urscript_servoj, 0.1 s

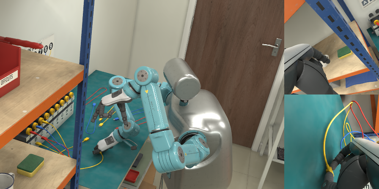R joints 103 20 -112 127 31 -96 70, 480 -88 783, 29 -47 -83, 85 53 0, 2, tips 18 34 107, 18 56 108, 7 45 62. L joints 139 52 -62 95 90 -115 42, 475 299 1210, 0 0 -100, -100 0 0, 72, tips 15 12 123, 16 -105 124, 6 -44 74. Torso joints 167. Base. Camera 565 1471 1938, -14 -88 -46, -99 9 14
servoj([1.7900, 0.3555, -1.9487, 2.2252, 0.5327, -1.6821, 1.2206]) # right
rq_move(250) # right
set_thumb([0.018, 0.034, 0.107]) # right
set_index([0.018, 0.056, 0.108]) # right
set_middle([0.007, 0.045, 0.062]) # right
servoj([2.4251, 0.9135, -1.0898, 1.6629, 1.5735, -2.0052, 0.7416]) # left
rq_move(64) # left
set_thumb([0.015, 0.012, 0.123]) # left
set_index([0.016, -0.105, 0.124]) # left
set_middle([0.006, -0.044, 0.074]) # left
set_torso([0.167])
set_base([0.000, 0.000, 0.0000])

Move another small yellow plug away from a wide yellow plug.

rq_move(247) # right
set_thumb([0.018, 0.032, 0.107]) # right
set_index([0.018, 0.057, 0.108]) # right
set_index([0.016, -0.106, 0.124]) # left
